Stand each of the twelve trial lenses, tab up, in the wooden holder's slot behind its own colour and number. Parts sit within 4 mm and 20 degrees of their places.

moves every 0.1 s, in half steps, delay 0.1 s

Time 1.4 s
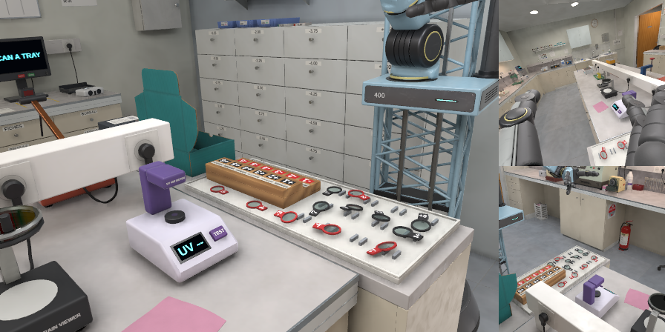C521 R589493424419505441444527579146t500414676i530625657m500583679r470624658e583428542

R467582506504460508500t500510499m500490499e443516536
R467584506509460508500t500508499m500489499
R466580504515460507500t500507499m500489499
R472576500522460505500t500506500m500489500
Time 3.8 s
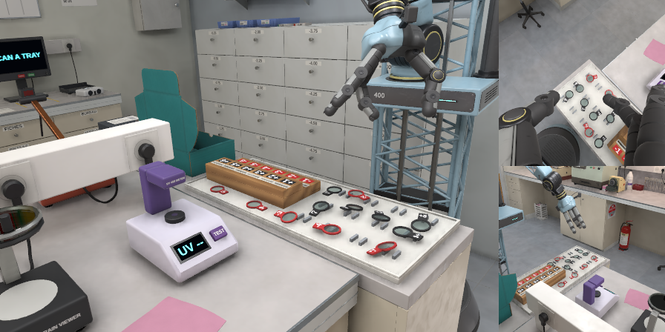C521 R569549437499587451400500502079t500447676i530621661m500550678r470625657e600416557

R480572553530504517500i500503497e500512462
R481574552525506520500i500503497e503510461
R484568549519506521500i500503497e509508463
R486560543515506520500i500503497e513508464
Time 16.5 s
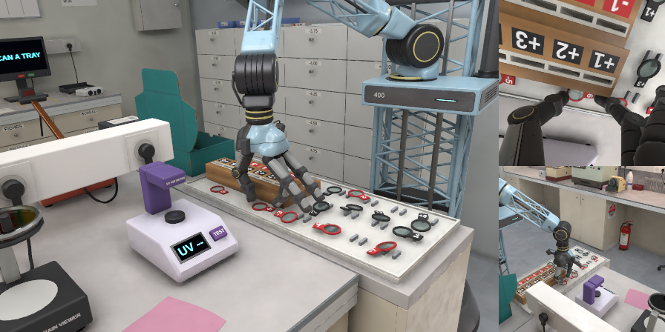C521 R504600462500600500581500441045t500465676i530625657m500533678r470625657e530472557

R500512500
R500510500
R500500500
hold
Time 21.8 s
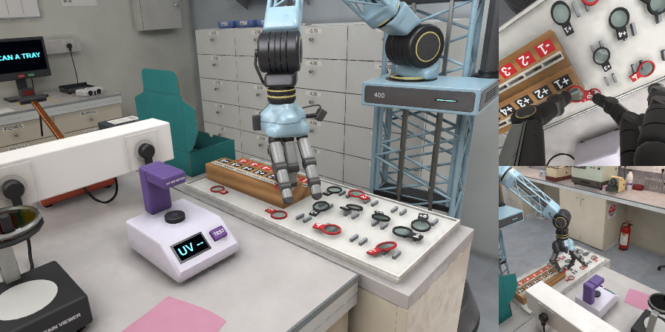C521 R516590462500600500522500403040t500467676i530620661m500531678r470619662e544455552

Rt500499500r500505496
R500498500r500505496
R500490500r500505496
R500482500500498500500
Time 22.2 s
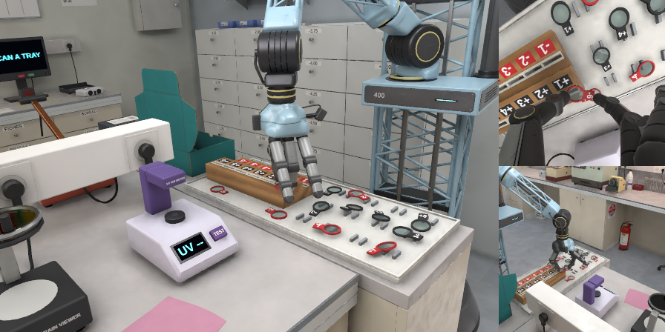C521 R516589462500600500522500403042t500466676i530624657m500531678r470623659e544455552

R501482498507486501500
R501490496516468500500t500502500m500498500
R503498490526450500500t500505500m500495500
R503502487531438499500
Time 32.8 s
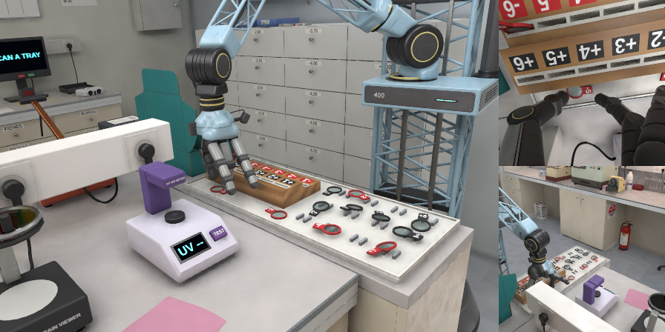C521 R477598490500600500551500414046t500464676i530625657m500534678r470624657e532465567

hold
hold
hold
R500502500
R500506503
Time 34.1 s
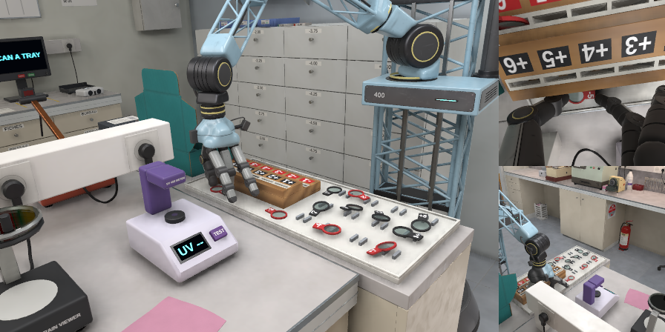C521 R477602490500600501552501414046t500465675i530625657m500534678r470624657e532466566

Rt500499501
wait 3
Rt500503500m500497500
Rt500505500m500496500
hold
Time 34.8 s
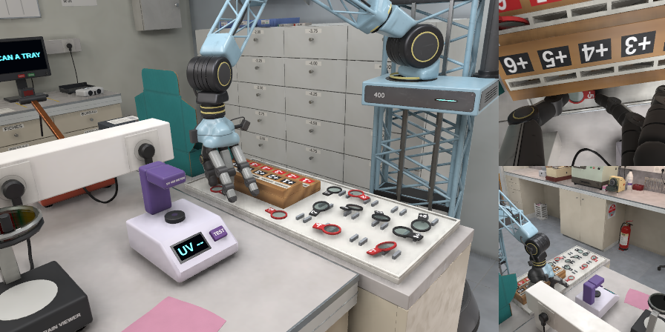C521 R477602490500600501552501414046t500465676i530625657m500534678r470624657e532466566

R501500498t500505500m500496501
Rt500506500m500496501
Rt500506500m500495500
Rt500506500m500494500
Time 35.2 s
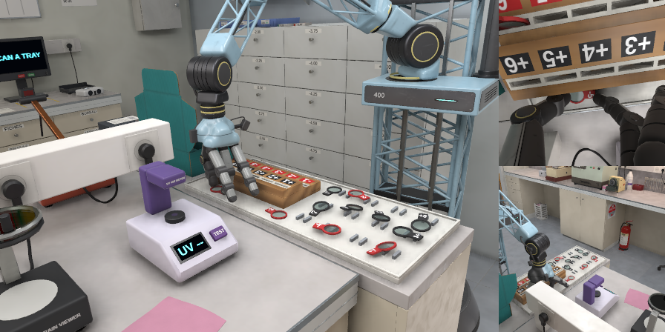C521 R477602490500600500552501414038t500468676i530625657m500530678r470624657e532466566

Rt500506500m500494500
Rt500506500m500499500
Rt500503499m500496499r500500501
Rt500505498i500496503m500491497r500497503
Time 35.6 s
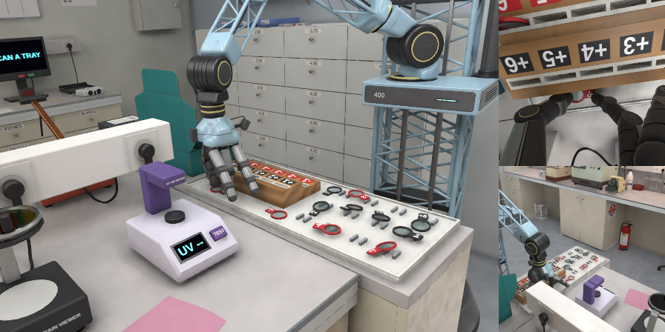C521 R477602490500600500552500414032t500473677i530625657m500528679r470624657e532466567

Rt500505498i500492506r500493506
Ri500492507r500493506
Ri500492506r500492506
Ri500492506r500492506
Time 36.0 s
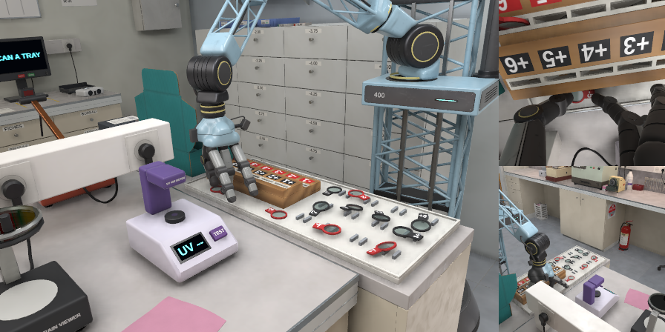C521 R477602490500600500552500414032t500472676i530618663m500528679r470619662e532466566

Ri500492505r500492506
Ri500492505r500492505
R500500500i500492505r500492505
R500492500i500492505r500493505
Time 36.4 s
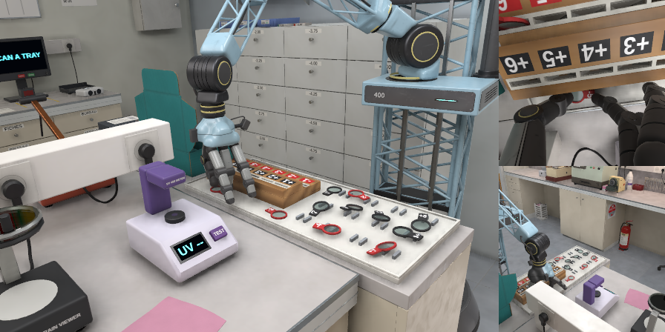C521 R477602490500600500552500414032t500472676i530608669m500528679r470609669e532466567

R503472500r500492504
R504448498
R516428490500502500500r500498501
R534412474500506500500i500499500r500499500
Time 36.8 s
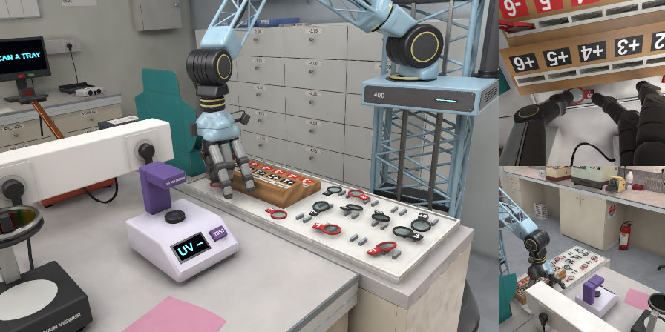C521 R477594490500600500552500414032t500472676i530602673m500528679r470600674e535460568

R558414457500512500500
R578430445500520500500
R589458438501528498500e543460465
R595480433500534497500
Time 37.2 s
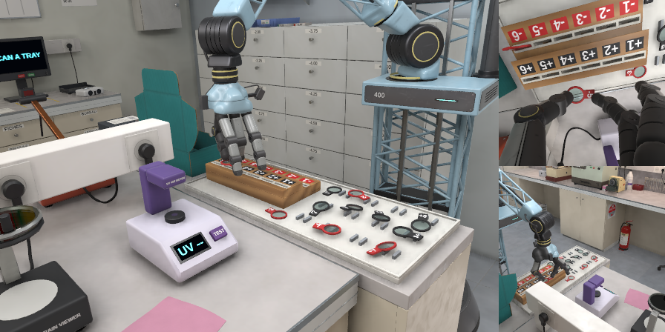C521 R488580482499600500544500410032t500472676i530601673m500528679r470600674e543451565

R594502434500534497500
R590518439501532498500
R577530446501528498500
R558538460498524499500
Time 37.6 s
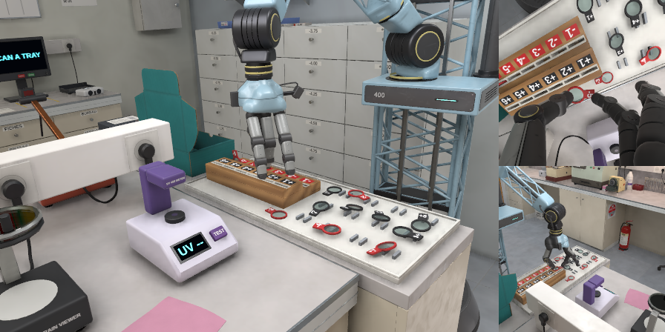C521 R509579467500600501519501402032t500472676i530601673m500528679r470600674e552446551

R537538473498516499500
R520532488500508500500
R509522495
hold
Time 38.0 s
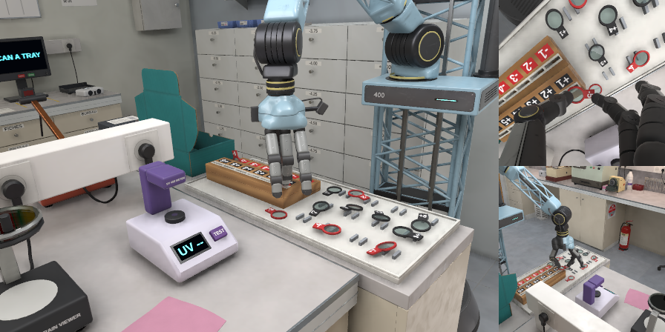C521 R516586462500600500509500400032t500472676i530601673m500528679r470600674e553448546

R500502500498500499500
hold
hold
hold
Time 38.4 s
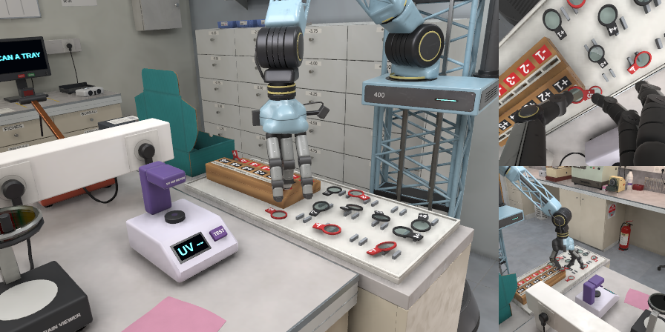C521 R516588462500600500508500400032t500472676i530601673m500528679r470600674e553448546

R498504499
R497510497501500498500
R497510497
R498508499i500499500r500501500
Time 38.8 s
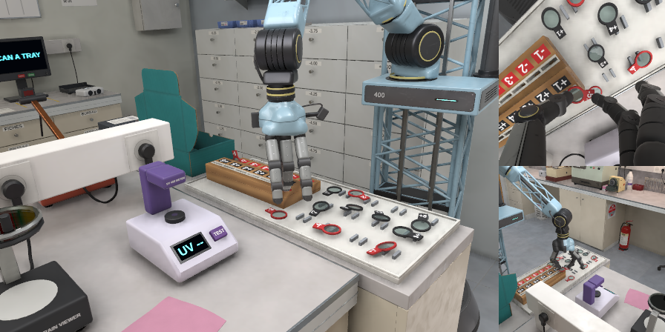C521 R516589461501600501508501400032t500472676i530601673m500528679r470600674e552450545

R502504501t500503499i500505497m500494498r500507497
Rt500498499i500515491m500499499r500517490
Rt500495500i500522486m500503500r500519487
Rt500495500i500519487m500504500r500516489
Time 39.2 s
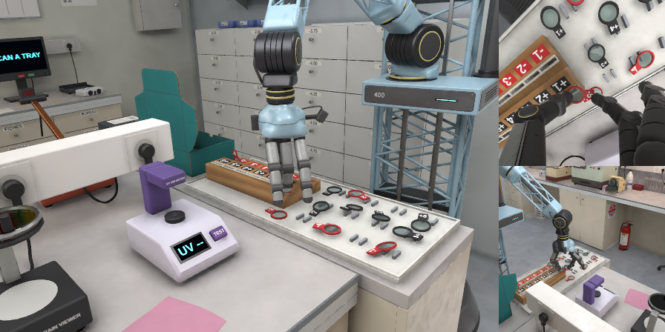C521 R516590461501600501508501400033t500471676i530609668m500527678r470610668e552450545

Ri500511491r500511491
hold
hold
R500498500
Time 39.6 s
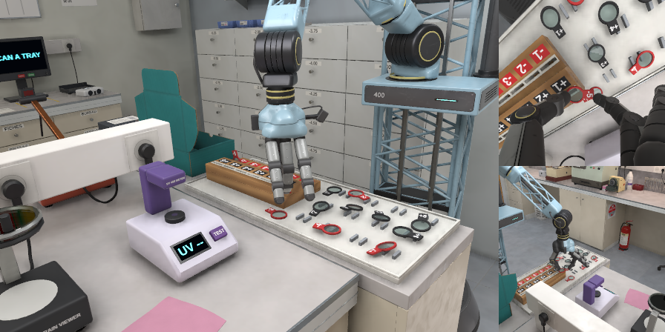C521 R516590461501600501508501400040t500467676i530624658m500531678r470623658e552450545

R500490500
R501482498500502500500
R501482496506514502500e510496490
R502488494513528506500t500502500m500498500
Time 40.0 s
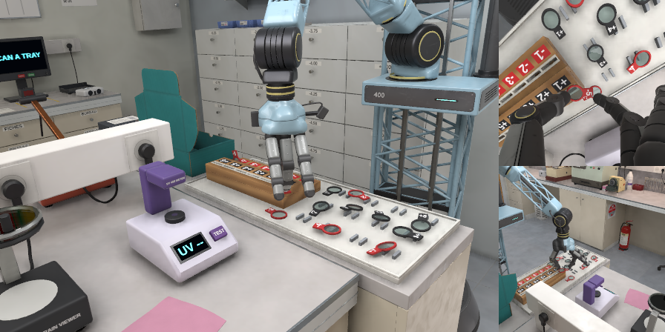C521 R516587461501600501507501400041t500467676i530624657m500531678r470624657e552449545

R503496490522544510500t500506500m500494500
R506498487529554515500
R505502484529560521500t500505500m500494500
R504504483530562527500t500503499i500499501m500495499r500499501
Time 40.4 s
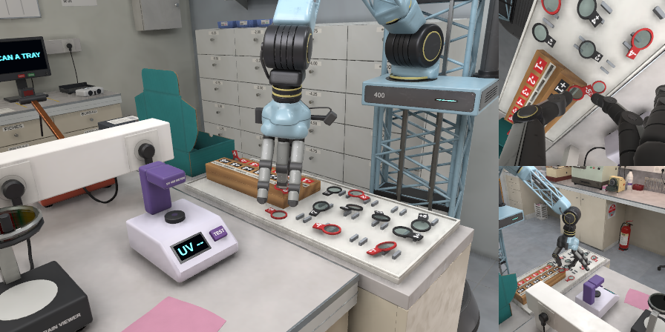C521 R517586459496598518473516405031t500472676i530624657m500526678r470624657e559450534

R505506484529562531500t500501500i500501500m500498500r500501500
R505508484528560533500t500501500e541544410
R505512484525558536500e538550415
R501512486524556540500e539556416
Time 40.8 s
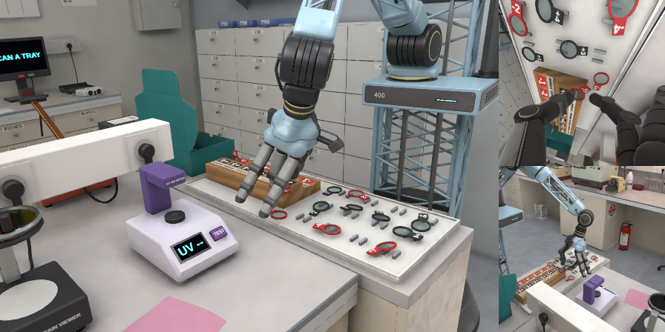C521 R517588456488590543427521435027t500474676i530625657m500524678r470624658e569459511

R504514485523550542500
R503514487520544539500
R502514491516536534500
R501514496513528528500
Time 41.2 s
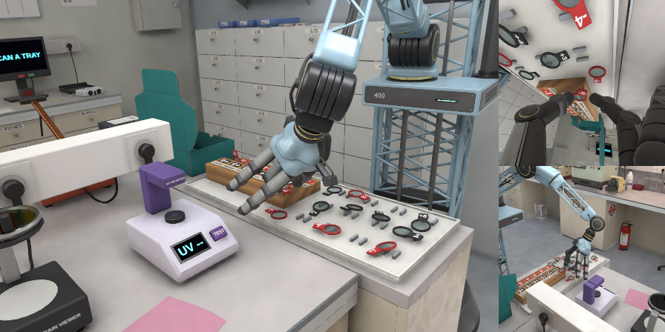C521 R518590454482579558408507462027t500474676i530624658m500524678r470623658e575468499

R501512498509518520500
R500510500504510514500
R499506502
hold
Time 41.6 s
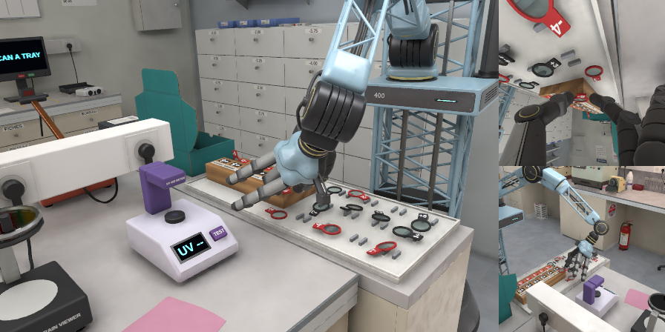C521 R518592454479573565403496474027t500474676i530624658m500524678r470623658e579475492

R500500500
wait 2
R500504503502498501500
R499508504
R499510504500498500500
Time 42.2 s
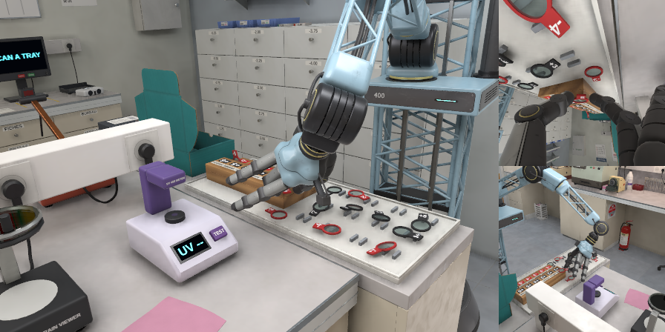C521 R518593454478573565404496473027t500474676i530624658m500524678r470623658e580476491

R500506503t500502500m500498500
Rt500505500m500495500
Rt500505500m500495500
Rt500505500m500495500
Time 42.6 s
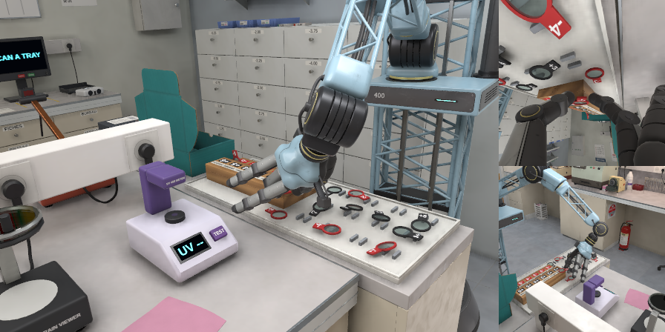C521 R518594454478573565404496472022t500476676i530624658m500521678r470623658e579476491

Rt500505500m500494500
Rt500505500m500495500
Rt500501500m500498499
Rt500503498i500499501m500493497r500499500
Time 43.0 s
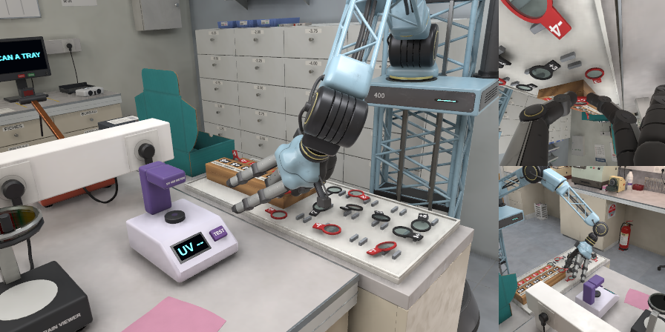C521 R518594454478573565404496472015t500480676i530624658m500518679r470623658e579476491

Rt500506497i500495504m500489495r500496503
Rt500508497i500491508m500488495r500492506
Ri500491507r500493506
R500492500i500492506r500495504
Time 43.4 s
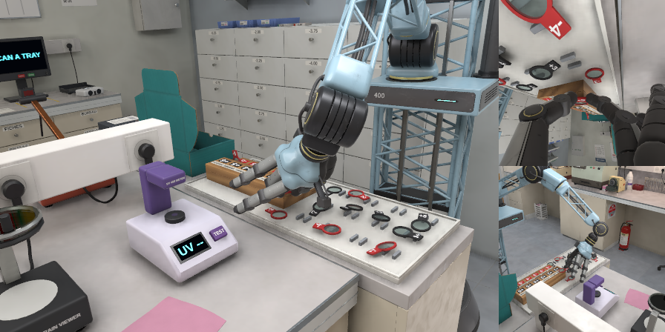C521 R518594454478573565404496472013t500480676i530617664m500517678r470612668e579476491

R499482502i500492506r500497502
R497468510489504501500i500492505
R492458522475508506500i500492505
R488458537464512507500r500498501
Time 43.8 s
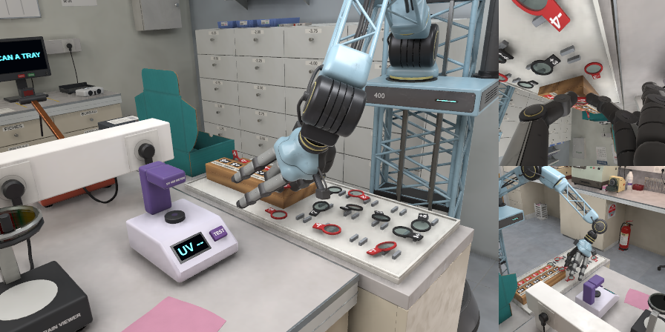C521 R517588456478578559403492475013t500480676i530607671m500517678r470609670e580467497

R486466546457514509500i500494503r500497502
R486472550453516508500i500494503r500496502
R483472556450518508500e502398607
R481474562447522509500i500495503
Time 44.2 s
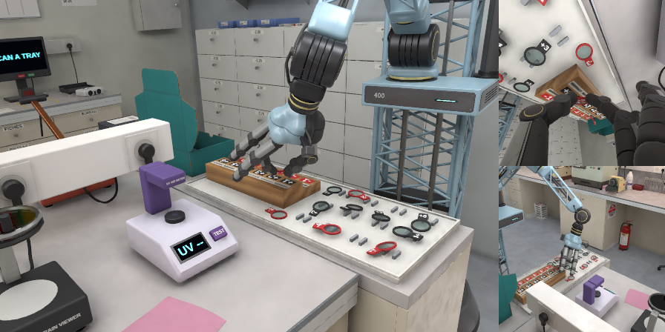C521 R515583464478590538403481488013t500480676i530601673m500517678r470605672e581451510

R478476569444524509500i500495502r500496502
R476478578443526510500r500495502
R474480584442528512500
R472486586445530515500i500498501r500495502
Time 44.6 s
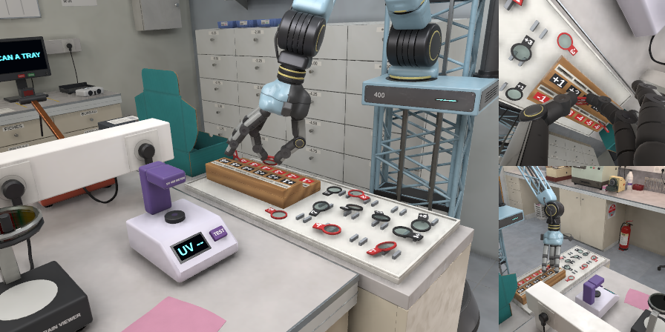C521 R510579478474596504405473514013t500480676i530596676m500517678r470600674e584433533

R474490584448530517500r500495502
R478496582454530519500
R478498582457530522500
R477502576461530523500
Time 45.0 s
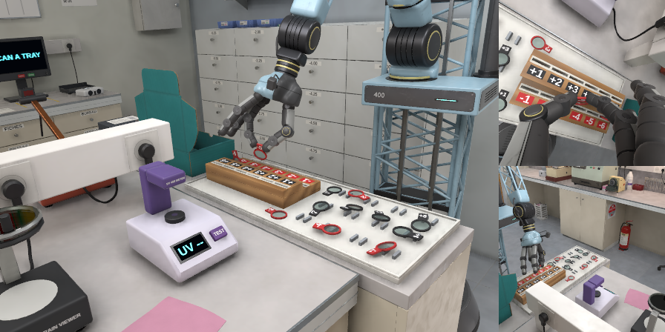C521 R504577497457587475416472547013t500480676i530594677m500517678r470595676e591422548

R477506574464530525500
R479512568469528526500
R481518559472524526500e471526466
R486522543479518519500
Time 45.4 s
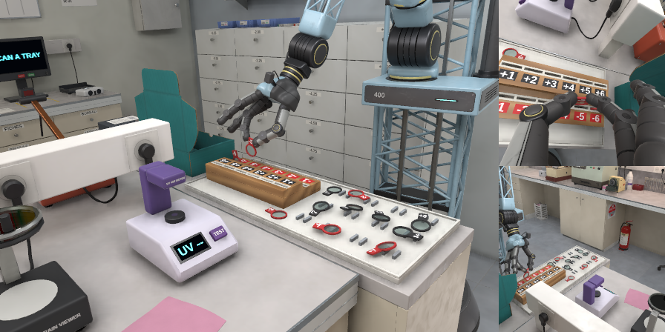C521 R500579510440573467431473567013t500480676i530594677m500517678r470595676e592424543

R490524525488510511500
R497518510495504506500
R499510502
hold
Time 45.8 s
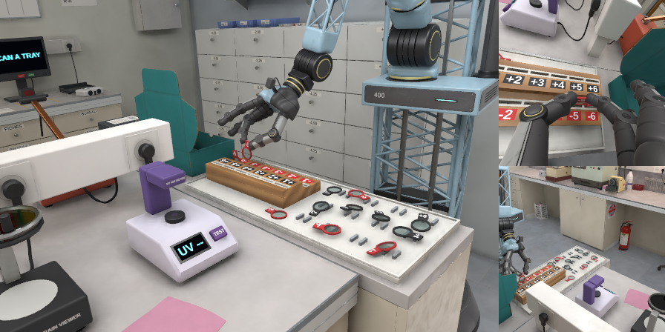C521 R499583515432565466437474573013t500480676i530594677m500517678r470595676e585429539

hold
hold
R503506497498500499500
R505510494497500497500
R504516495
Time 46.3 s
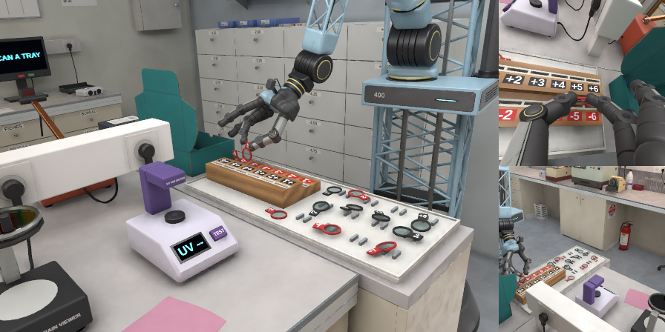C521 R499584514433565465437475574013t500480676i530594677m500517678r470595676e585429538

R501518498
R500518500
R500516500
R500510500
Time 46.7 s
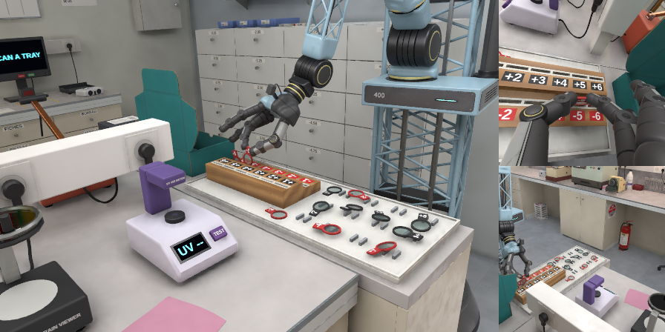C521 R499588514433566465437475574013t500480676i530594677m500517678r470595676e581432536

hold
hold
hold
R500510500
R499518502
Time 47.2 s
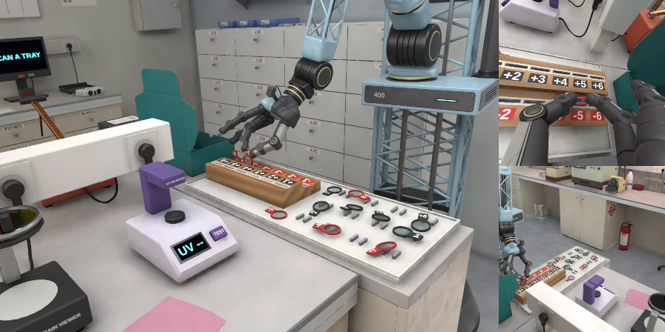C521 R499588514433565465437475574013t500480676i530594677m500517678r470595676e581433535

R499520502
R500514500t500506498m500492497
R500506500t500502499m500497499
Rt500499500m500501500
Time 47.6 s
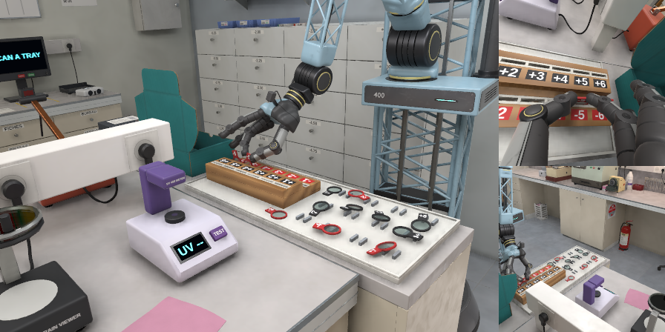C521 R499592514433566465437476574013t500480676i530594677m500517678r470595676e578435533

hold
Rt500499500m500501500
Rt500499500
Rt500497500m500503500
Rt500496500
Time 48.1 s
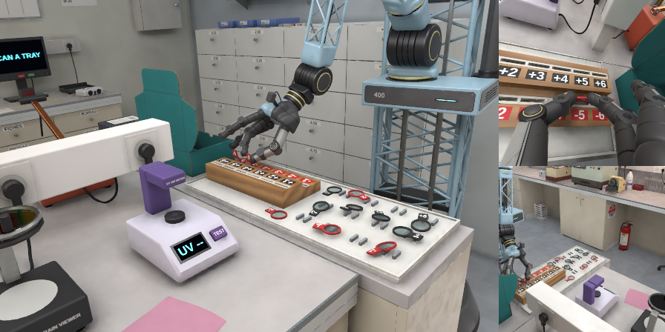C521 R499592514433566465437475574017t500479676i530594677m500519678r470595676e578436533

hold
Rt500498500i500515492m500502500r500514493
R502498501i500520488r500520489
R507486501i500521487r500520488
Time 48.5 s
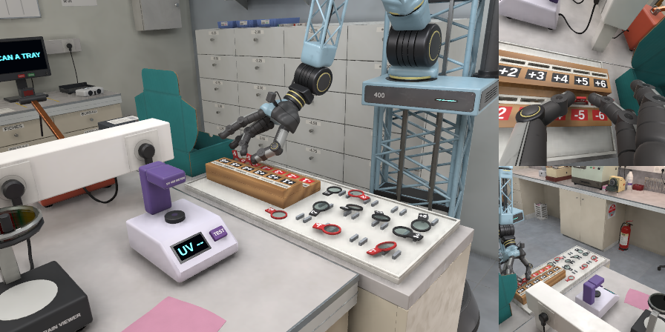C521 R499592514433566465437475574023t500475676i530600674m500522678r470601673e578435533

R513474500501500498500i500516489r500516489
R518464484507498498500i500511492r500512491
R521466461513492497500t500499500i500508493m500502500
R528472430523482493500t500496500i500505496m500504500r500504497e572472491
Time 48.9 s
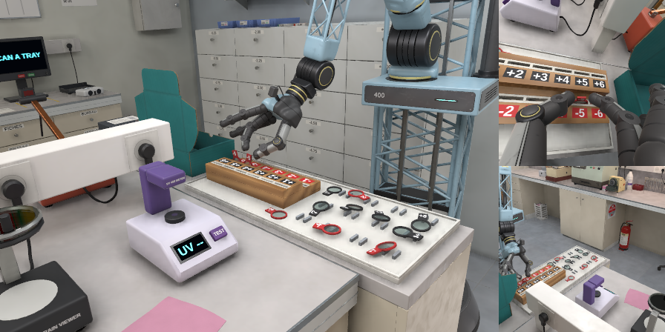C521 R501587513434567466437475573024t500475676i530619661m500522678r470621661e583431536

R535478412533474491500m500504500e572476486
R540486399540468489500i500502499e564484485
R543492396540464489500e553494476
R542498393537462486500r500501499e541504469
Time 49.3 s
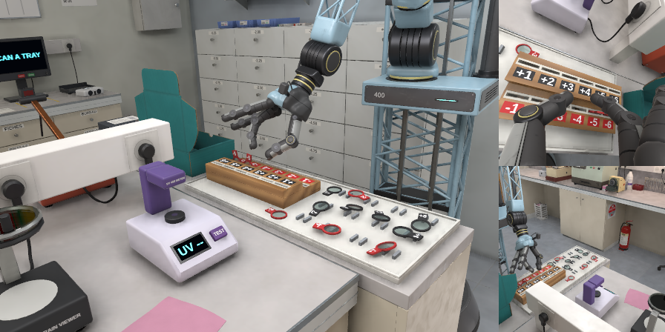C521 R508583496443577470424465555031t500472676i530625657m500526678r470624658e597426534

R542500393535462485500
R543504396534460484500i500501499
R541508397532458482500
R541512397531458481500
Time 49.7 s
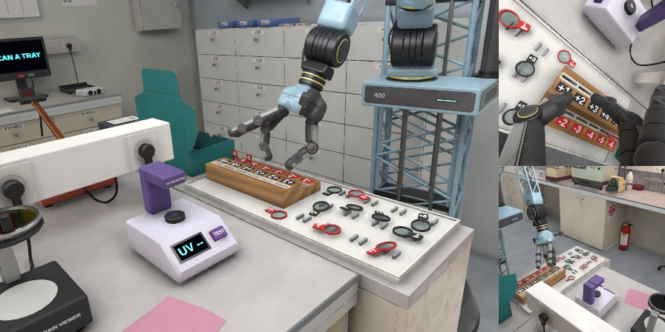C521 R518583474459589479409463521032t500471676i530623658m500526678r470625657e603428527

R543514396528458481500
R541516397526456480500i500502498e449542467
R540520399523454478500e444550461
R538526402519456477500e440558457
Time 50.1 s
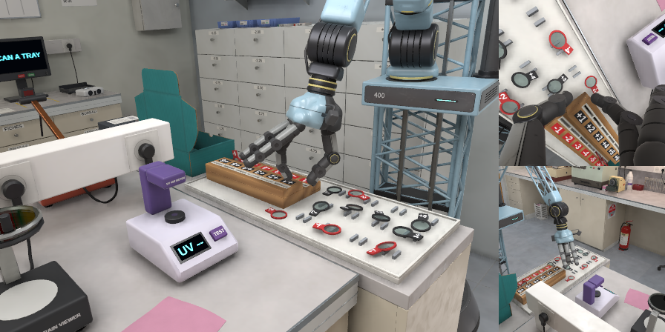C521 R526586453477597489404475485032t500471676i530623658m500527678r470625657e594435522

R536530408518458478500e440566457
R530532424513464480500e447566460
R525532440509470482500
R514530463504480488500
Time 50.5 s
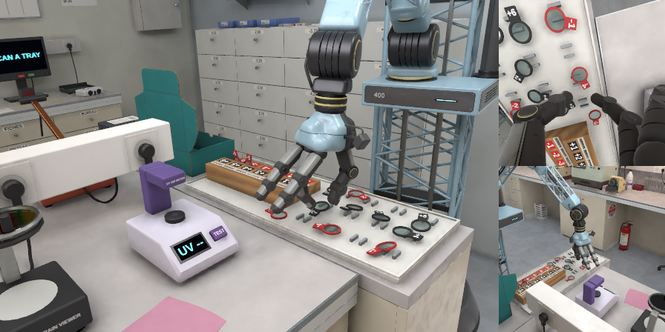C521 R534591434494600498411494455032t500471676i530623659m500527678r470625657e583448512

R508526481502490494500
R503516493
R501508498
hold
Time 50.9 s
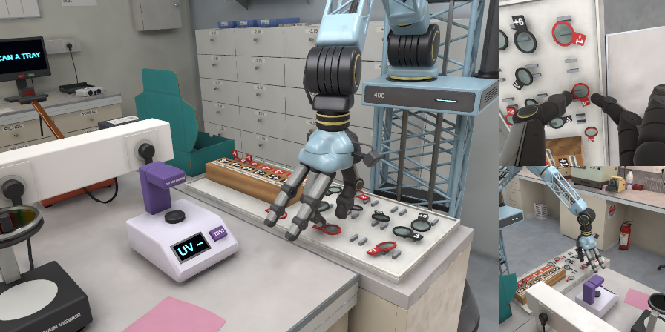C521 R537597429500600501416501446032t500471676i530623659m500527678r470625657e579455508

hold
hold
R502506501
R502514501
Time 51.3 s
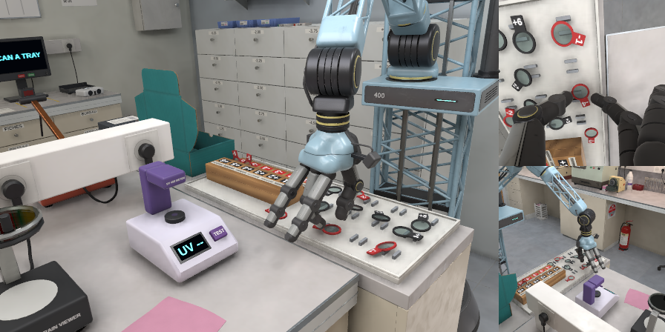C521 R536597429500600501416500446032t500471676i530623659m500527678r470625657e579455508

R500516503
R499512502
R500506500
R500504500
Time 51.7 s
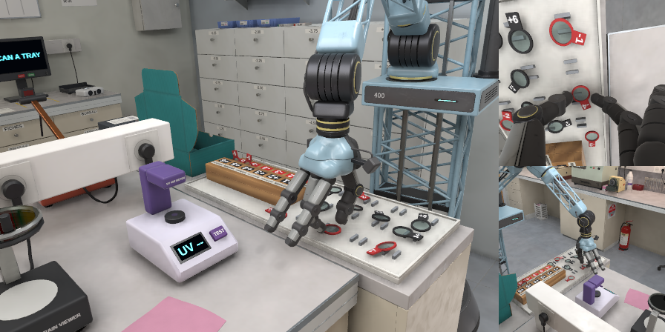C521 R536599429500600501416500446032t500471676i530623659m500527678r470625657e578456507

hold
Rt500504500i500502498m500496500
Rt500505500m500495500
Rt500505500m500495500
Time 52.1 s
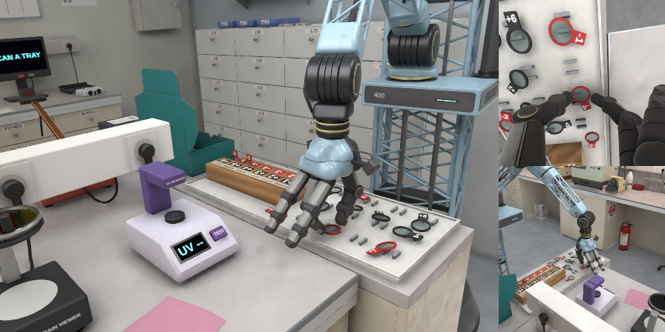C521 R536600429500600501416500446031t500472676i530623659m500526678r470625657e578456507

Rt500505500m500495500
Rt500505500m500495500
Rt500505500m500495500
Rt500505500m500494500
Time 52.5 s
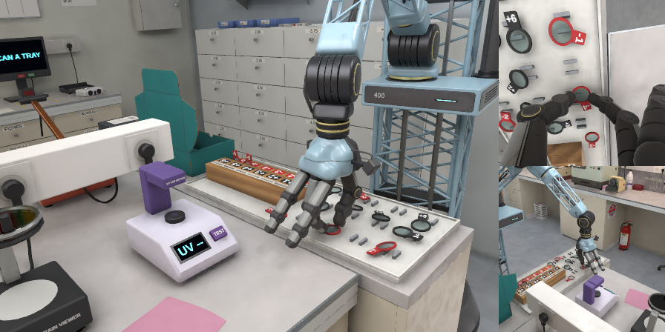C521 R536600429500600500416500446018t500478676i530622660m500520678r470625657e578456507

Rt500505500m500499500
Rt500502500
Rt500503498i500502498m500493497r500498501
Rt500506497i500498501m500487495r500493506
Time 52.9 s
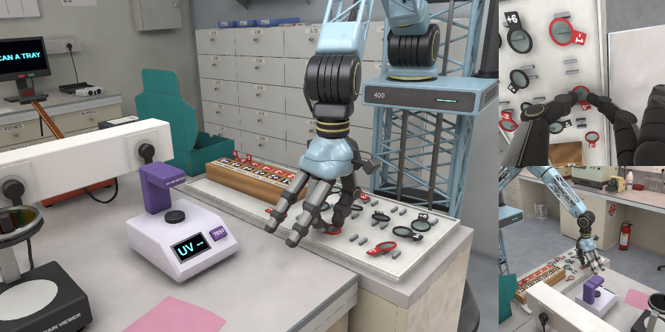C521 R537600429500600500416500446014t500481676i530622660m500518679r470624657e578456507

Rt500509496i500494505m500483493r500493506
Ri500492506r500492506
Ri500494505r500492506
Ri500495503r500492506
